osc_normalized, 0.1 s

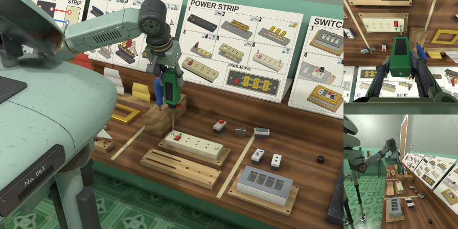R 658 -70 249, 41 -2 -91, 4 100 0, 41. Base. Camera -268 -514 795, 75 36 -55, 43 -90 -1

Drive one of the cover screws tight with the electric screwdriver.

[-0.005, 0.002, -0.025, -0.004, 0.009, 0.000, 0.47, 0.000, 0.000, 0.000]
